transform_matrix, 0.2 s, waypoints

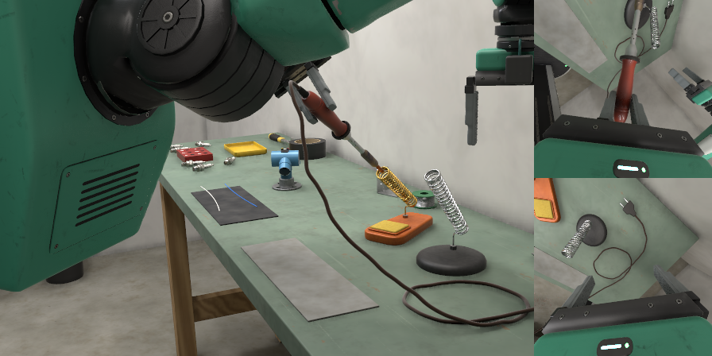R 506 -474 230, 0 0 -100, 0 -100 0, 110. L 495 -186 269, -36 -60 -72, 20 -80 57, 26. Camera -394 -541 393, 87 44 -23, 44 -90 -6
right matrix: 1.000 0.001 -0.002 0.506 0.001 -1.000 0.003 -0.474 -0.002 -0.003 -1.000 0.230; gripper: 0.110
left matrix: 0.911 0.205 -0.358 0.495 -0.056 -0.799 -0.599 -0.186 -0.408 0.566 -0.716 0.269; gripper: 0.026

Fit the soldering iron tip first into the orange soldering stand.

right matrix: 1.000 0.001 -0.001 0.506 0.001 -1.000 0.002 -0.474 -0.001 -0.002 -1.000 0.230
left matrix: 0.912 0.204 -0.355 0.508 -0.056 -0.798 -0.600 -0.190 -0.406 0.567 -0.716 0.259; gripper: 0.000
